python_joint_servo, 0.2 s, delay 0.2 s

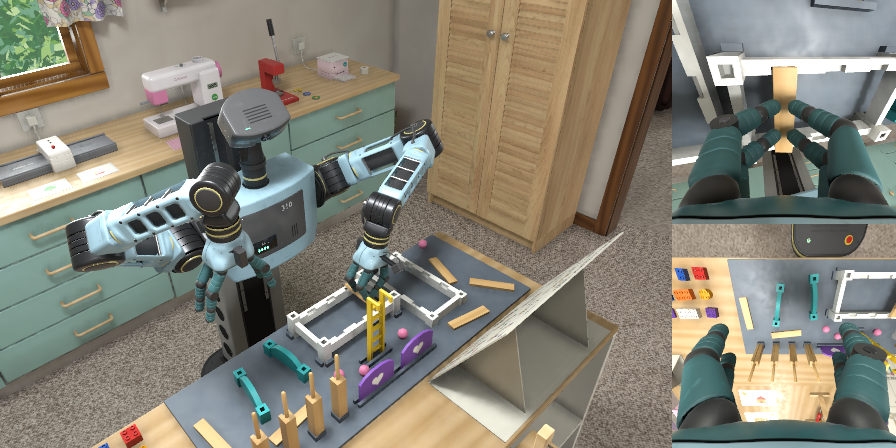R joints 152 50 -114 89 -51 115 130, 395 -274 285, 0 0 -100, 0 100 0, 112, tips 19 -66 131, 19 66 131, -19 66 131, -19 -66 131. L joints 125 38 -109 115 -57 72 -22, 384 60 76, -5 -22 -97, 0 -98 22, 6, tips 19 12 129, 19 -11 130, -19 -11 129, -19 11 129. Torso joints 445. Base. Camera 1069 -591 923, -63 53 -57, 66 75 -4
right.servo_j([2.650, 0.866, -1.994, 1.559, -0.898, 2.010, 2.265])
right.gripper.move(0.112)
right.move_thumb(0.019, -0.066, 0.131)
right.move_index(0.019, 0.066, 0.131)
right.move_middle(-0.019, 0.066, 0.131)
right.move_ring(-0.019, -0.066, 0.131)
left.servo_j([2.178, 0.668, -1.903, 1.999, -0.989, 1.254, -0.383])
left.gripper.move(0.006)
left.move_thumb(0.019, 0.012, 0.129)
left.move_index(0.019, -0.011, 0.130)
left.move_middle(-0.019, -0.011, 0.129)
left.move_ring(-0.019, 0.011, 0.129)
torso.move(0.445)
base.move(0.000, 0.000, 0.000)

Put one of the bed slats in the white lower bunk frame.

right.servo_j([2.649, 0.865, -1.994, 1.557, -0.899, 2.009, 2.264])
left.servo_j([2.196, 0.682, -1.915, 2.052, -1.051, 1.214, -0.339])
left.gripper.move(0.000)
left.move_thumb(0.019, 0.000, 0.124)
left.move_index(0.019, 0.009, 0.119)
left.move_middle(-0.019, 0.007, 0.120)
left.move_ring(-0.019, -0.007, 0.120)
